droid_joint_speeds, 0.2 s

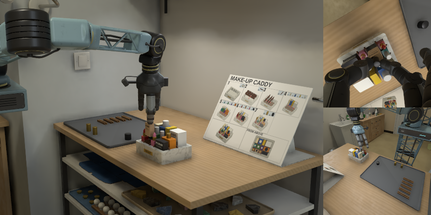R joints 89 77 86 112 -71 75 -45, 572 -312 154, 7 17 -98, 42 89 18, 11, tips 0 -19 176, 30 95 176, 0 15 178, -30 95 177. Torso joints 531. Camera -156 -1680 544, 48 85 -22, 87 -50 -1

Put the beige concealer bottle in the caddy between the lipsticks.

[-0.02, 0.02, -0.06, 0.00, -0.04, -0.04, 0.00, 1.00, 0.000, 0.000, 0.000, 0.000, 0.000, 0.000, 0.000, 0.000, 0.000, 0.000, 0.000, 0.000, 0.000]
